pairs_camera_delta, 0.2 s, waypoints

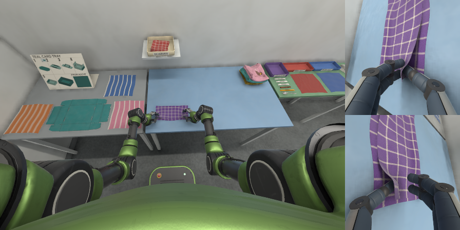R 101 -9 1006, -53 -23 82, -2 -96 -28, 18, tips 0 -18 145, 12 17 146, -12 17 146. L -130 7 1005, 50 -25 83, 2 96 28, 0, tips 0 6 147, 12 -5 147, -12 -6 148. Base. Camera 1673, 0 -48 -88

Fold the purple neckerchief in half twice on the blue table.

R: position x=+4 y=-1 z=-1 rotation rx=-0.1 ry=+0.0 rz=+0.0 grip=+3 thumb thumb_x=+0 thumb_y=-1 thumb_z=+0 index index_x=+0 index_y=+2 index_z=+0 middle middle_x=+0 middle_y=+2 middle_z=+0 | L: position x=+0 y=-7 z=-2 rotation rx=-0.1 ry=+0.0 rz=+0.0 grip=+4 thumb thumb_x=+0 thumb_y=+2 thumb_z=-1 index index_x=+0 index_y=-2 index_z=+0 middle middle_x=+0 middle_y=-1 middle_z=-1 | base forward=+0 left=+0 turn_left=+0.0
